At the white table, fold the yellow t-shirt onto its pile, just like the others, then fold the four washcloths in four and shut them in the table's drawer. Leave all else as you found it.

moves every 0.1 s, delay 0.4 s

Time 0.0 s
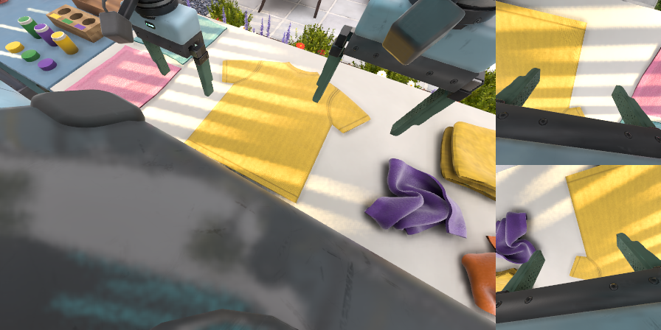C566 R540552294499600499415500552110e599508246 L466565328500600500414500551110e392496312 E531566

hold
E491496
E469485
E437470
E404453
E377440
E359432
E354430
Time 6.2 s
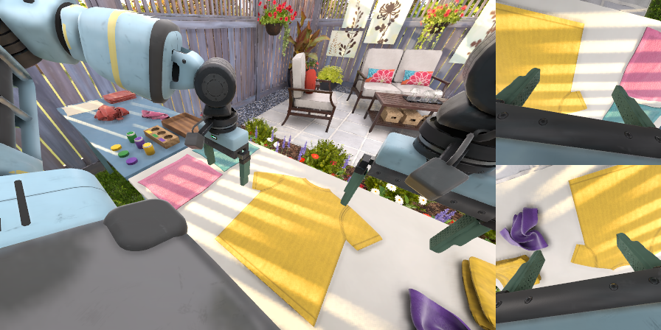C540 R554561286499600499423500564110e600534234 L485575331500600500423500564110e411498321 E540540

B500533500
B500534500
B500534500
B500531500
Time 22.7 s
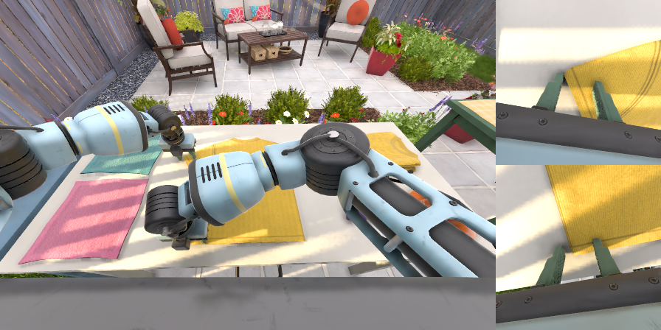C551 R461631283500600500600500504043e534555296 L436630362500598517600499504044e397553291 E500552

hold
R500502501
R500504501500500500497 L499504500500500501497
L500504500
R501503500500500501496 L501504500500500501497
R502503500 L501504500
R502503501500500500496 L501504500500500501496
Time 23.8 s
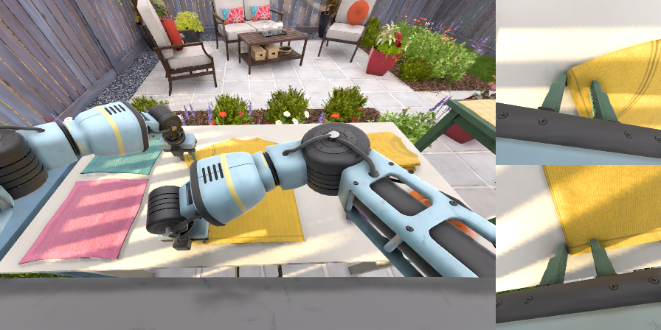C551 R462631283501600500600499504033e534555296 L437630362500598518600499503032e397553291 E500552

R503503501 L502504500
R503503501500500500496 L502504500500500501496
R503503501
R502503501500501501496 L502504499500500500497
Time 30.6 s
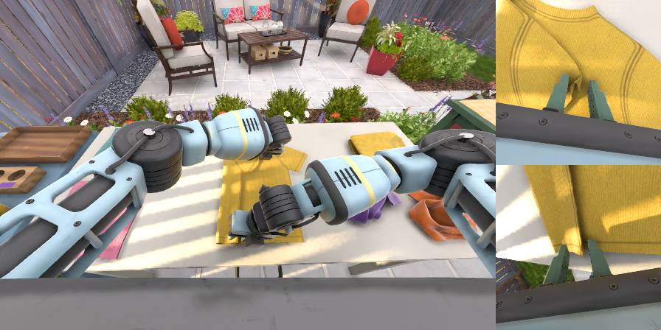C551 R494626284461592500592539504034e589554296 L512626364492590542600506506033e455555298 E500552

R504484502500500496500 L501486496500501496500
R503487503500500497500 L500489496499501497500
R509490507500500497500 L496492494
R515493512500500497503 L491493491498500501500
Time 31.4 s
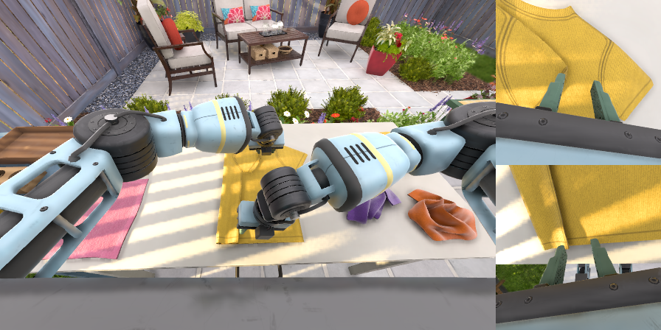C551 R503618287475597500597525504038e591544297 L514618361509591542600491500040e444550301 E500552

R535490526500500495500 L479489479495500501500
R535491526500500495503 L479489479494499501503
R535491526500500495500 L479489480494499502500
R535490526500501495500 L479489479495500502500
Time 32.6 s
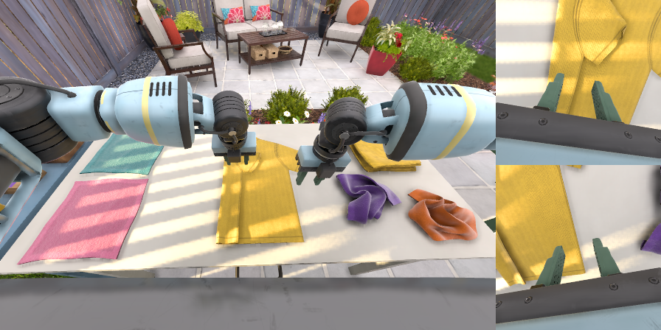C551 R547605320496600500600504503044e615532282 L488603334501598522600498503043e414537298 E500552

R500500501
hold
R500501501 L502500499
R501501507501500500500 L510501493
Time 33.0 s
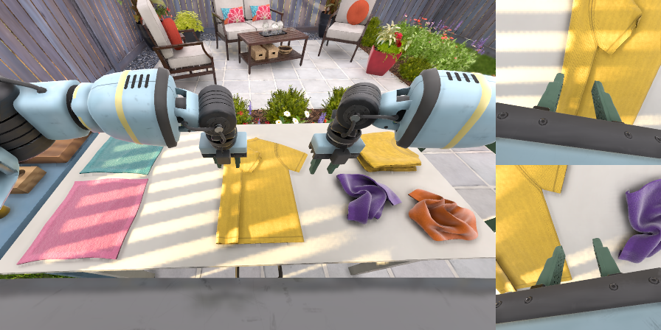C551 R554603325500600500600500503044e616531281 L484600330500598517600499503043e411535297 E500552

R502501516502500500500 L519501485499500500500e515497504
R502501525503500500500 L529502476497500500500e525498506
R503502531503500500500 L537502471496500500500e532501507
R503503532503500500500 L539504469496500500500e533502506
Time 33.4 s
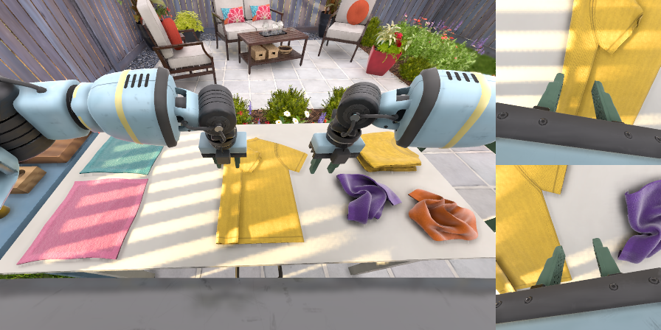C551 R554603325500600500600500503044e616531282 L484600329500599517600499503043e413535297 E500552

R503504531504500500500 L537506469497500500500
R503504529504500500500 L535507471497500500500
R503507526504500500500 L534509472496500500500
R502507525504500500500 L533509473496500500500
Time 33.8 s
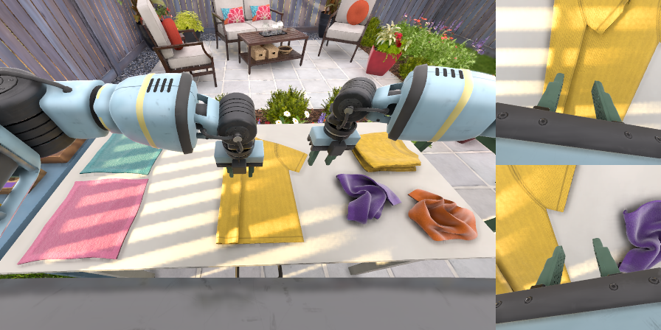C551 R556604337500600504600500503044e611533285 L498601319500599513600500503043e425535300 E500552

R502508523504500500500 L531510474496500499500
R501509521504500500500 L529511476497500499500
R501510519504500500500 L528513477497500500500
R501512517504500500500 L527514477496500500500
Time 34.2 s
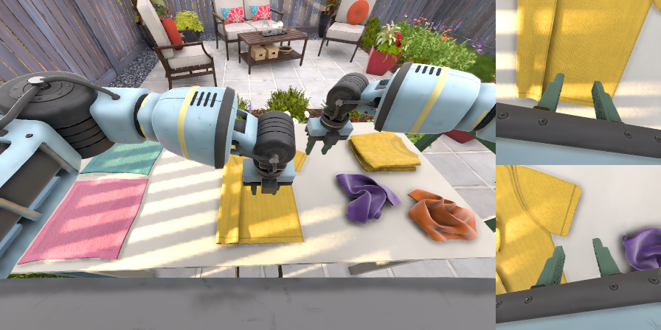C551 R557606349500600509600500503044e607535289 L513605306499600508600500503043e440539301 E500552

R502514516504501500500 L526516478496500500500
R501520513 L524522480
R500526511 L521527483
R500526508e490512505 L516525487
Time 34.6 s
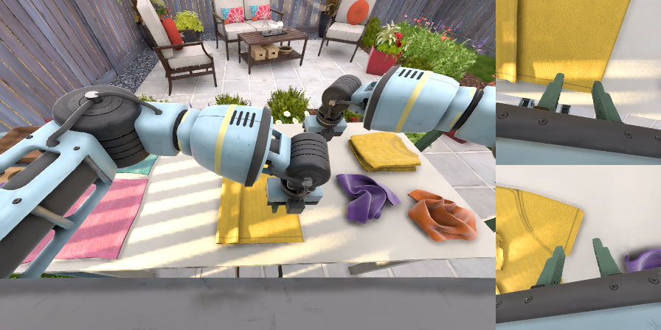C551 R557611358500599514600500503044e603539291 L526610296500600503600500503043e452544300 E500552

R500521505e493508503 L511521491
R500512502 L505512496
hold
hold
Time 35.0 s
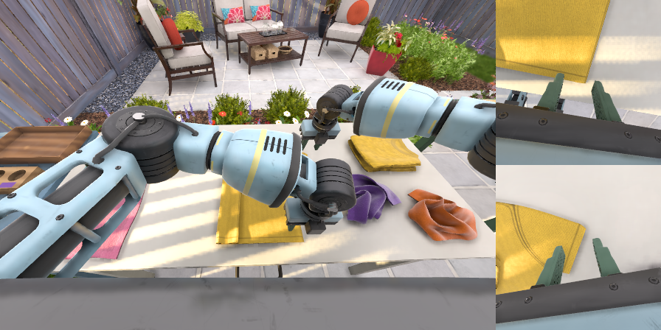C551 R558620363500599517600499502044e599544293 L536620288499600500600501503043e463551296 E500552

hold
R500504500 L499504500
R500508500 L499509500
R500512500 L498511500
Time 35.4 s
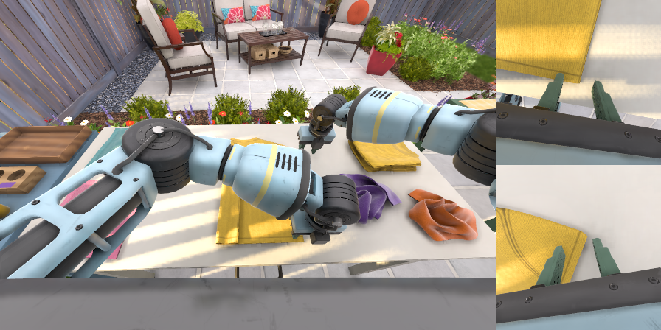C551 R558624364500599517600499502044e598545294 L538624286500600500600500503043e464552296 E500552

R499512500 L498511500
R499510499 L499510500
R500507500 L500507500
L500504500
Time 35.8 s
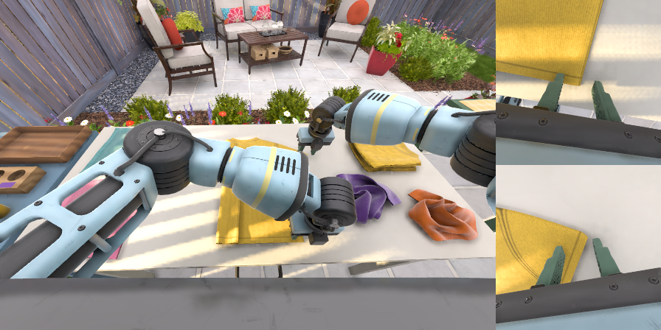C551 R558627364500599517600499502044e597547294 L538627286500600500600500503043e464554295 E500552

R500502500
hold
hold
R499502500500500500496 L499503500500500499496
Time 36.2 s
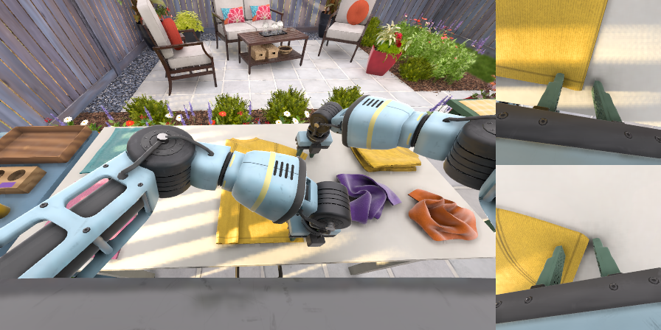C551 R558630364500598517600499502044e597549294 L537630286499600500600501503043e464556295 E500552

R498502500500500500492 L497503500500500499492
R497502500 L496503500
R497503500500499500496 L496503500500500500496
R496502500 L496503500
R497502499500500499496 L497503500500500499496
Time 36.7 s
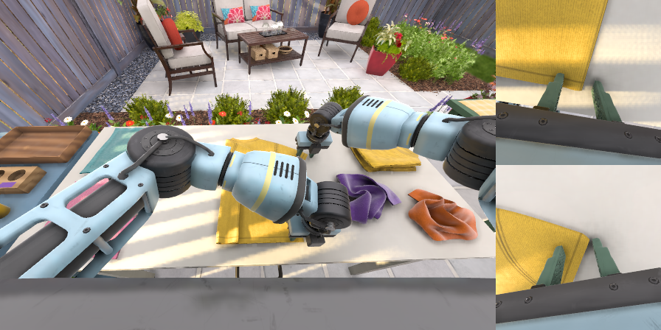C551 R557630364500598518600500502036e596549294 L537630286499600500600501503036e463556296 E500552

R496502499 L496503500
R497502500500500500496 L497503500500500500496
R497502500 L496504500
R498502500499500500496 L497504500500500500495
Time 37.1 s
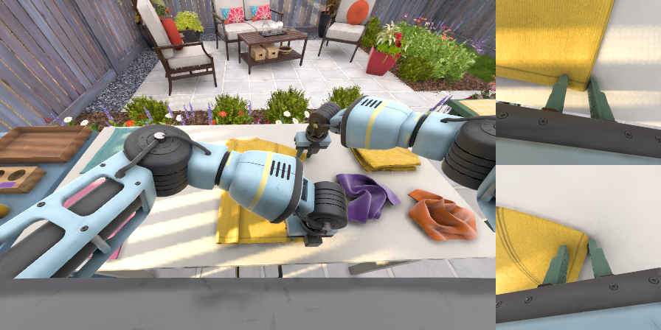C551 R556630364499598518600500503027e596549295 L536630286499600500600501503027e462555296 E500552

R497502500 L496503500
R497502500500500500495 L497503500500500500496
R496502500 L495503500
R496502499 L495503500
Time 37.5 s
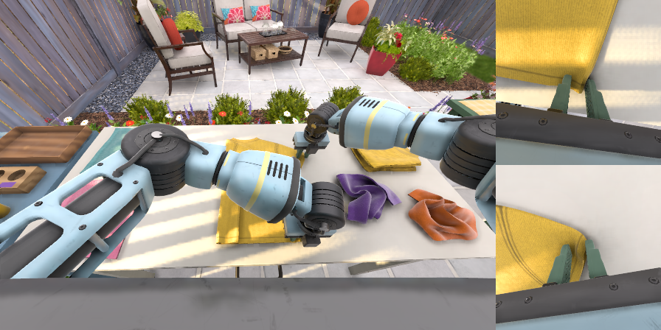C551 R555630364500598518600500503019e595549295 L534630286500600500600500503018e461555296 E500552

R496502499 L495503501
hold
hold
R500502500500500499493 L499503500500500500493
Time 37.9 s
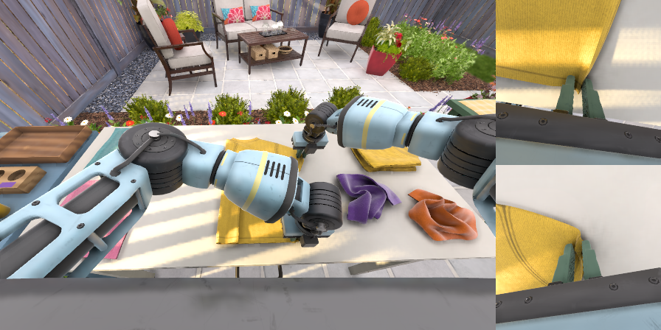C551 R553630364500598518600500503013e594549295 L533630286500600500600500503013e460555297 E500552

R500502500500500499493 L499503500500500500493
R500503500500500500494
hold
hold
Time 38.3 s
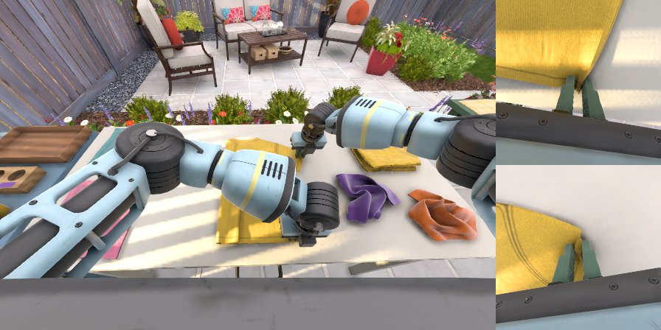C551 R553630364500598518600500503013e594549295 L533630286500600500600500503012e459555297 E500552

hold
hold
hold
hold
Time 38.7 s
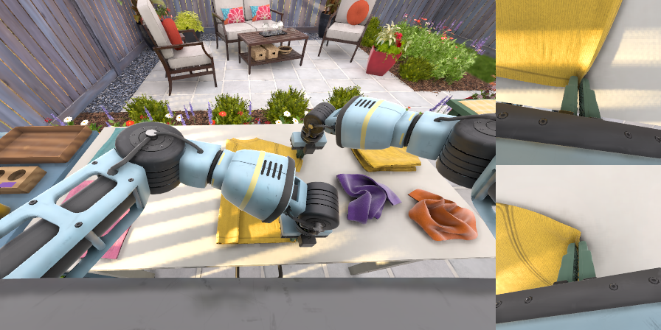C551 R553630364500598518600500502004e594549295 L533630286500600500600500503005e459555297 E500552

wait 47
R499498500 L499501500
R496492500 L499499500
R492485500 L499496500
R489479500 L499493500
R488478500500500499500 L498492500500500499500
R487481500 L498492500500500498500
R485482499501500498500 L496493500499500497500
R484482499502500498500 L494494500499500496500e487493504
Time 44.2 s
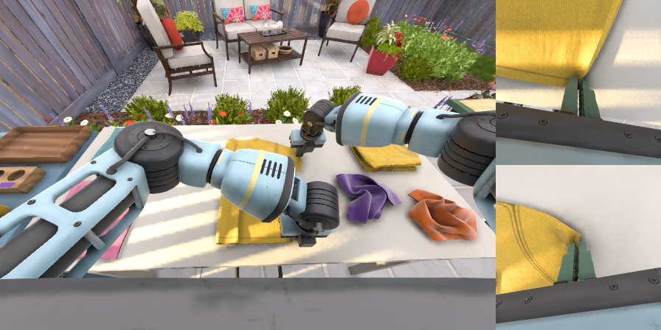C552 R550626364500598518600500502004e593546295 L532629286500600500600500503005e459554297 E500552

R483483499502500497500 L493495500500500496500e486493504
R482484499 L493495500500500496500e486497503
R481486499501501498500 L493496499500500496500e484499503
R481486500502501497500 L493496499500500495500e483499503
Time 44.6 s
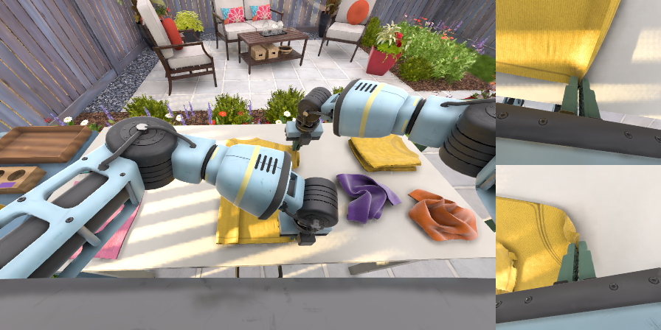C551 R544617363502598519600497502004e590541297 L531625286504600500600496503005e454552298 E500552

R480487499502501497500 L493496500500500495500e483501502
R479486500502501497500 L493496500500500495500
R478487500 L493497500500500494500
R479490499501500497500 L492497500499500494500
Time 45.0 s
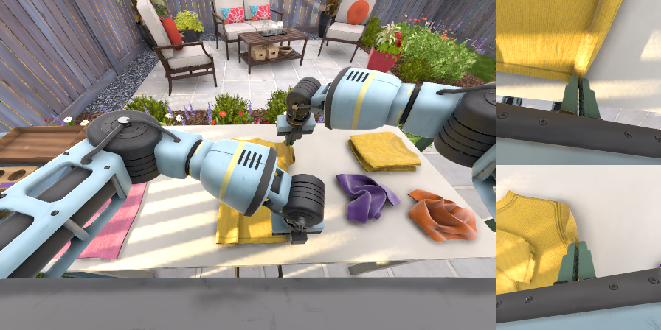C551 R536610363506598521600494501004e584537299 L528623285510599500599490503005e448551300 E500552

R479492499502500497500 L493497500499500494500
R478495499503501497500 L493498499500500495500
R478499499504501498500 L493500499500500495500
R478503499505501498500 L493501500500500495500
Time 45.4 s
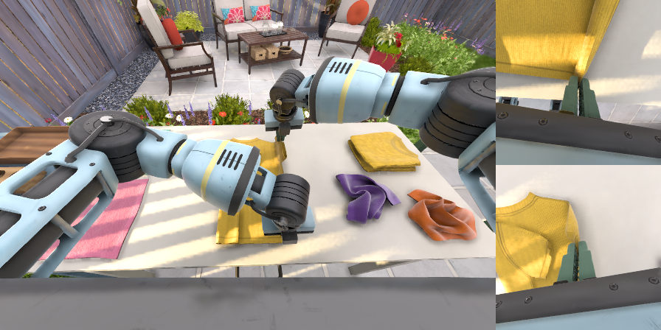C551 R527605363510597523599490500004e576535300 L525622286518598500598482503005e440552301 E500552

R479507499506501497500 L493502500500500495500
R478510499506501497500e477501501 L492502500500500495500
R478512499506501498500 L493503499500500495500
R479513499506501498500 L493503499500500495500
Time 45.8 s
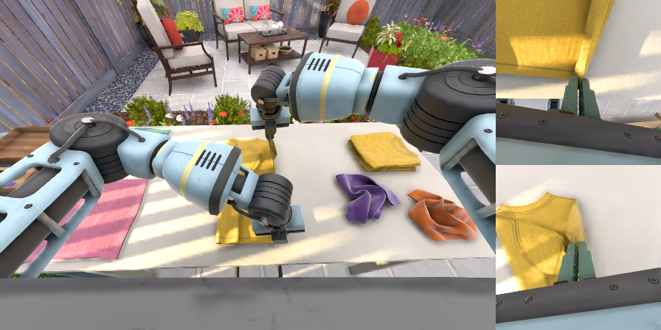C551 R517603363514595528599486499004e568534301 L521621285526596500596474503005e432554300 E500552

R481514500506501498500 L494503500500500495500
R481514500505500498500 L494503500500500496500
R481514499503500498500 L494503500500500496500
R482514499501501498500 L494504500500500496500
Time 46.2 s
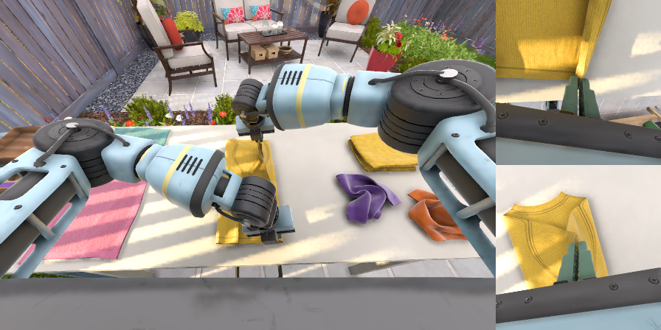C551 R508607362518591536598482495004e558536301 L518622285534594500594466503005e425556299 E500552

R482516499500501498500 L494504500500500496500
R482517500500501498500 L494504500500500497500e489502497
R484518500 L495505500500500496500e489502497
R485518500500501499500 L495505499500500496500e489504496
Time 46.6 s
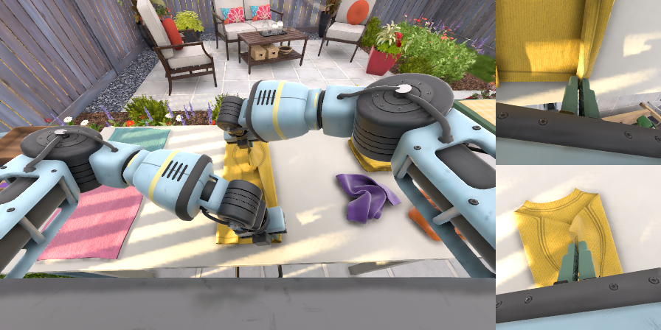C551 R500613362521588542598479494004e548540300 L515624285540592501592460503005e419559298 E500552

R488515500 L496504500500500497500e491505496
R491511499500500499500 L497502500
L499502500499500499500
R499502500 L500501500
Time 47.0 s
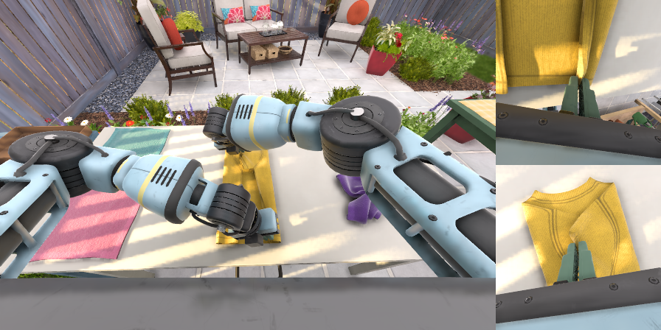C551 R492621362524588541597477492004e537548298 L513626285545589501589455503005e414560296 E500552

L500500500500500500500
hold
hold
hold
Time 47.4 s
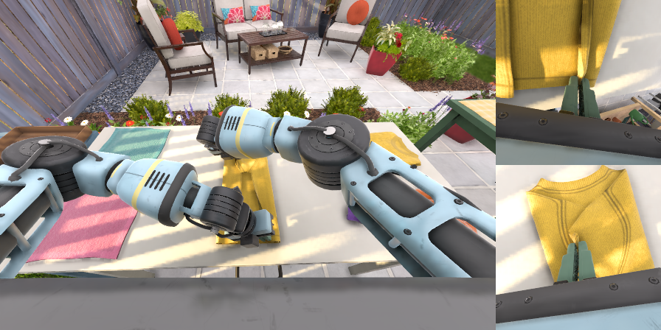C551 R489625362526588541597476492004e533551296 L512627285547588500588453503004e412561295 E500552

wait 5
R500501500 L497501500
R500502500500500500503 L494501500
L493501500
R499501500500500501511 L493501500500500500510
R498501500500499502500 L494500500
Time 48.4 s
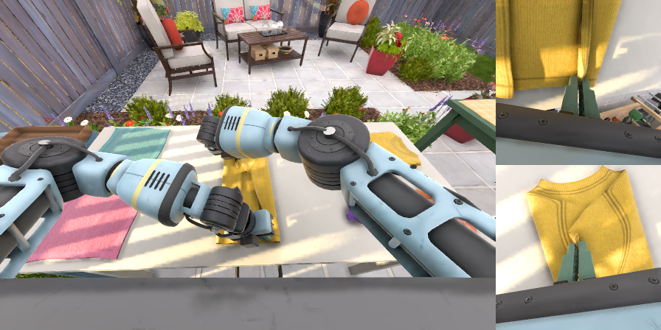C551 R489625362525588541597476492004e533551296 L512627285547588500588453503004e412561295 E500552

R498500500500499502509 L496499500500500500514
R497499500500498503500 L496498500
R494499500500497505503 L495498500500500502500
R489499500500496508500 L490499500500500505503
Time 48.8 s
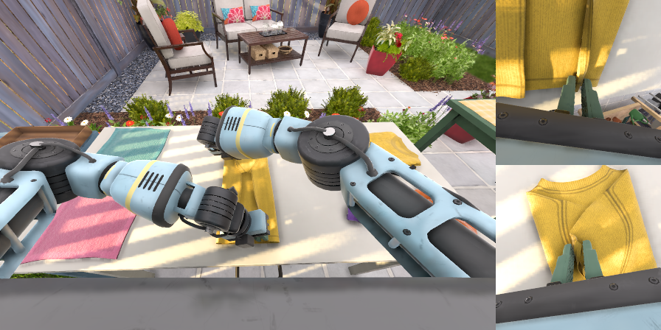C551 R489626362524588541597477492015e534551296 L509627285547588500588453503014e409561294 E500552

R485499500500495511503 L485500499500500508506
R485498499500495512500 L483500500500500509500
R489496499500495511504 L484498500500500509504e502485504
R494493499500496508500 L486495501500500507500
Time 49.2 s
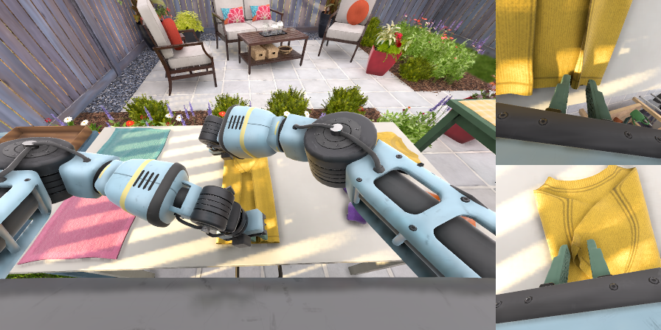C551 R486626362515589542599485496028e537550297 L506626285544590500590456503028e408560294 E500552

R498491498500497506504 L489491502500500505503
R499488497500498504500 L491487502500500504500
R499486496500498504500 L492485503500500504500
R499487497 L494486503500500504500
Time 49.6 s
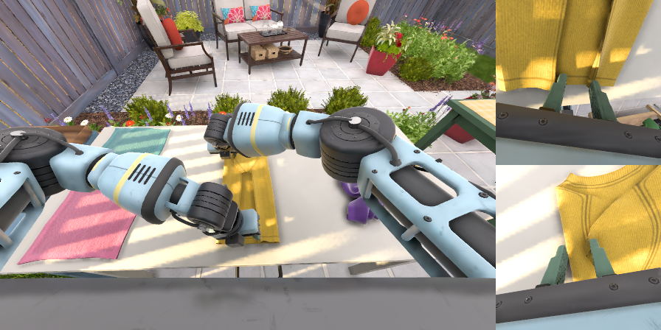C551 R481624362499590543600500503035e543549299 L499625285533595500594467503035e407554295 E500552

R501490498499499502500 L496489503500501503503
R507493498498497501500 L493492507501503501500
R514494498498493500505 L488493513502506500500
R522493497496490500500 L482492520503510500500
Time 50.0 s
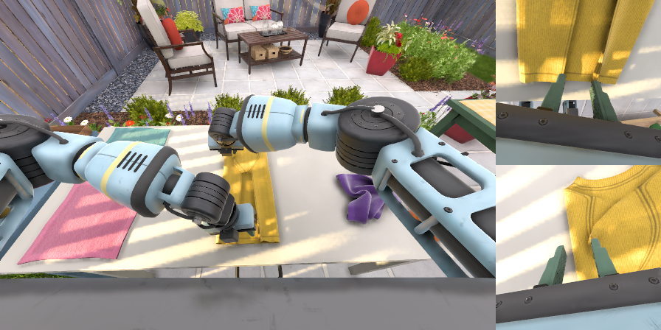C551 R481618360492590543600506506039e549545301 L496619286527596500596473503038e407549295 E500552

R529491497495487500503 L477490526504514500504
R532490497495486500500 L474490528504515501500e478485489
R531489497495485500503 L474489528504515501503
R531489496494485500500 L475489528504515500500
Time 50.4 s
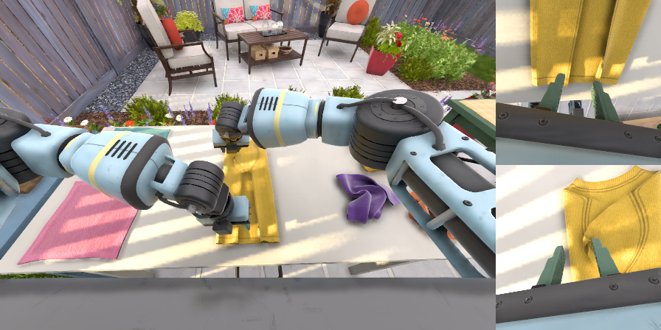C551 R486615359488592538599507515044e557543302 L490615291526597500596474494041e401545294 E500552

R532490496494486500500e530495496 L474490529504515500500
R533490496494486500500e528495495 L474490529504515500500
R533490496495485499504 L474489528504515500504
R533490496495485499500 L474489528504515500500
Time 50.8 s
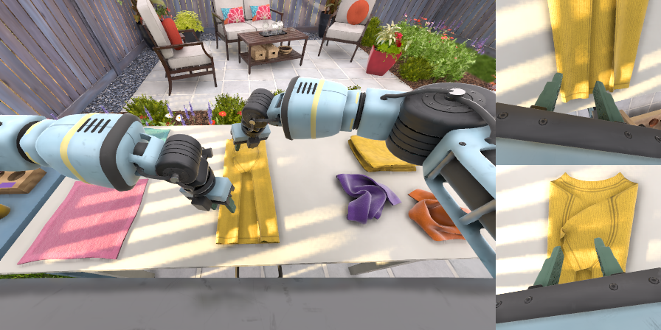C551 R500610358480594527593509536048e573541301 L479611303526597500592475471048e392540288 E500552

R532490496494486500500 L474490528504515501500
R532489496494486500500 L474489528504515501500
R532490496495486500503 L476489527504514500503
R526492497496488500500 L480492522503511500500
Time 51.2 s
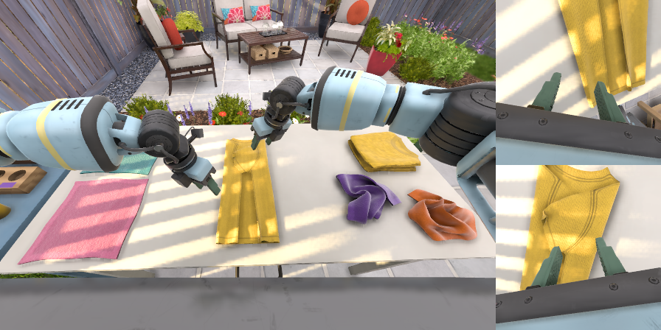C551 R514606356476596515583512554052e585539298 L468606316526596500583477449052e385538284 E500552

R519494498497491499500 L485494516502508500500
R509497499498496499500 L492497508501505500500
hold
hold
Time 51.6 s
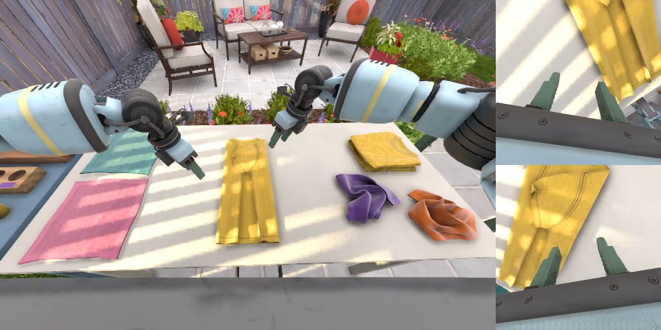C551 R528602354474596503571517569055e593540296 L457602327526597500571481433055e382538281 E500552

R500500500500500500500
hold
hold
L501500500
hold
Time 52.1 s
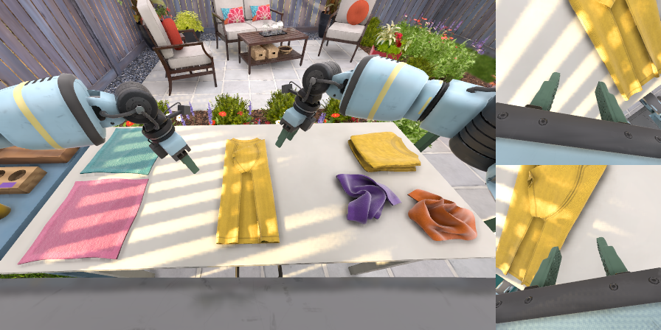C551 R530601354474597500568518571055e594539296 L455601329526597500568481430055e382538281 E500552

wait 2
R500496500 L501497500501500500500
R500487501501500500500e500499498 L501488501e499507498
R500477501e499496496 L500478502501500500500e500510496
R500473501501500500500e496492495 L499474501e502506495
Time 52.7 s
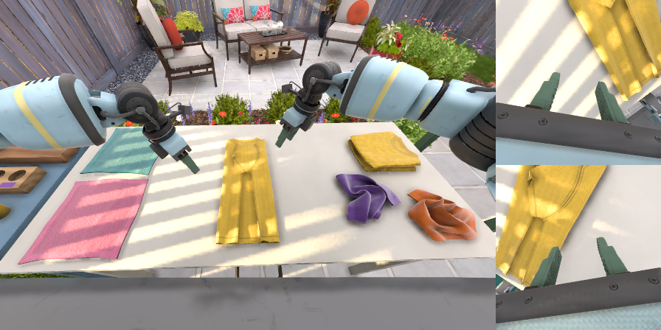C551 R530601354474597500568518571055e594539296 L455601329526597500568481430055e382538281 E500552

R500477500e494490495 L500477500e504502495
R500483500e493490495 L500482500e506500494
R500494499499500500500e492496495 Le506504495
R500504499e495504498 L500502499499500500500e505510497
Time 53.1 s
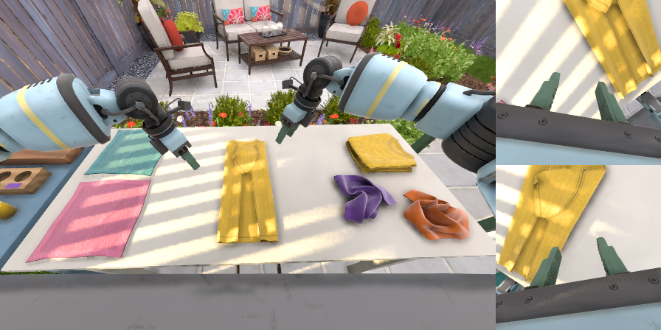C551 R530598357474597501568517571055e593544297 L455599332526597501568482429055e382547283 E500552

R500506499499500500500e498507500 L500505499e502510499
R500501500
hold
hold
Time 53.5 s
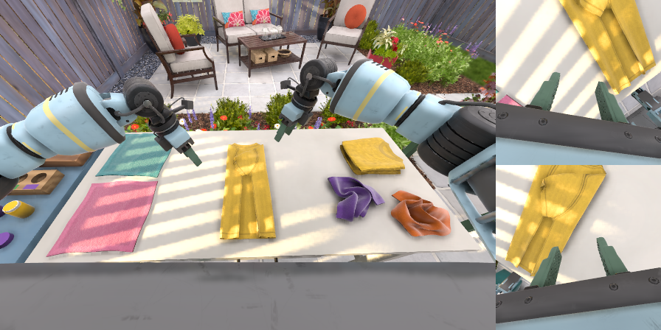C551 R530603362474597500568518571055e590551300 L455604337526597500568482429055e385557285 E500551

B503500500
B513500500
B529500500
B543500500
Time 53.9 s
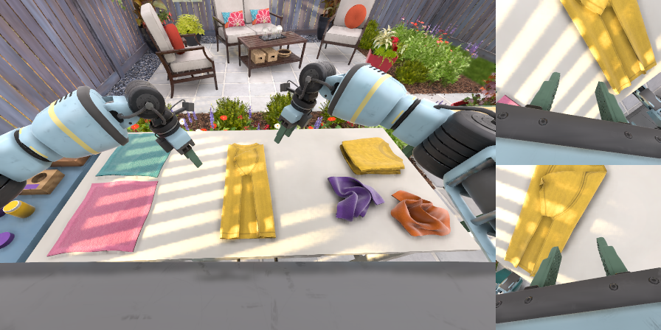C551 R530603361474597500568518571055e590551300 L455603337526597500568482429055e385558285 E500552

B550500500
B548500500
B539500500
B523500500
